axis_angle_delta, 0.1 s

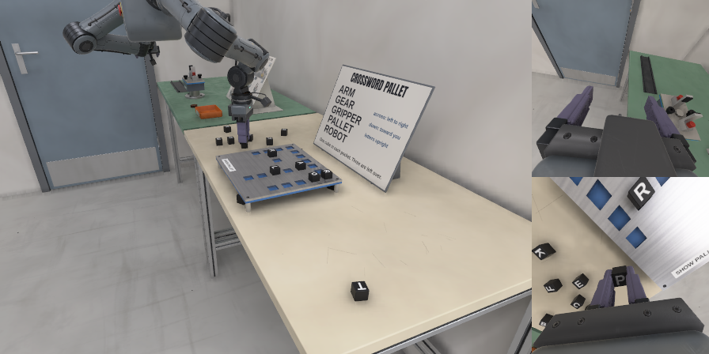R 228 -319 921, 0 0 -100, -56 -83 0, 24. L 0 636 1108, 0 91 -42, 100 0 -1, 94. Base. Camera -100 -1391 1324, 32 84 -45, 93 -36 -2

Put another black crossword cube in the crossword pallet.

right position: 3.6 -4.4 1.3; rotation: 0.00 0.00 1.00 8.0; gripper: 1.5
left position: 0.0 0.0 0.0; rotation: 0.39 0.87 0.29 0.1
